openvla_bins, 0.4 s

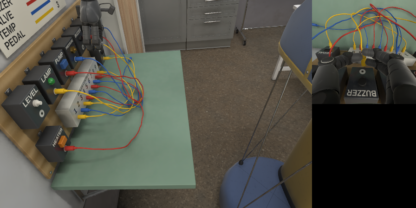R -233 -229 810, -2 73 68, -3 68 -73, 2, tips 0 -15 159, 15 4 160, -15 14 162. Base. Camera 1410, -9 -73 -67

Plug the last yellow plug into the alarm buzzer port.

121 128 129 128 134 137 0 128 128 128 128 128 128 128 128 128 128 128 128
